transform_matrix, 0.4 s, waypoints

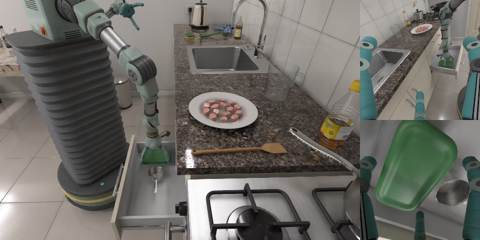R 134 -504 556, 1 -2 -100, -68 -74 1, 142, tips 0 -83 146, 71 40 147, -71 41 147. L 478 31 1153, -26 -95 -16, -95 21 24, 142, tips 0 82 147, 71 -41 147, -71 -41 147. Camera -366 -1159 1377, 59 56 -58, 69 -73 0
right matrix: 0.735 -0.678 0.013 0.134 -0.678 -0.735 -0.021 -0.504 0.024 0.006 -1.000 0.556; gripper: 0.142; thumb: 0.000 -0.083 0.146; index: 0.071 0.040 0.147; middle: -0.071 0.041 0.147
left matrix: 0.198 -0.946 -0.256 0.478 -0.212 0.214 -0.954 0.031 0.957 0.243 -0.158 1.153; gripper: 0.142; thumb: 0.000 0.082 0.147; index: 0.071 -0.041 0.147; middle: -0.071 -0.041 0.147

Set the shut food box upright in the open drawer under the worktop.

right matrix: 0.735 -0.678 0.013 0.132 -0.678 -0.735 -0.020 -0.501 0.023 0.006 -1.000 0.673; middle: -0.071 0.040 0.147
left matrix: 0.197 -0.946 -0.256 0.478 -0.211 0.214 -0.954 0.031 0.957 0.242 -0.158 1.153
